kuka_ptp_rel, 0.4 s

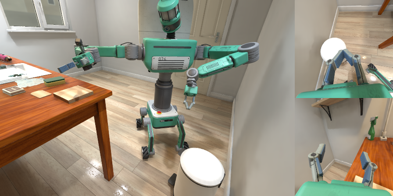R joints 95 106 89 133 9 41 102, 479 -574 916, 97 -23 -4, -23 -91 -35, 92. L joints 101 17 62 126 35 66 105, 451 7 658, 62 -30 -72, -42 -91 2, 0. Torso joints 59. Base. Camera 1071 -380 1059, -87 19 -45, 19 98 4

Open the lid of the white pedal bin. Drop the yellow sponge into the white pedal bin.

R: PTP_REL {A1 -3.55, A2 6.04, A3 7.34, A4 3.41, A5 17.00, A6 12.39, A7 -11.71}
L: PTP_REL {A1 -13.30, A2 -10.75, A3 -3.03, A4 -12.00, A5 -3.94, A6 13.41, A7 13.34}
L: GRIP(0.4)
SET_torso({t1 1.7})
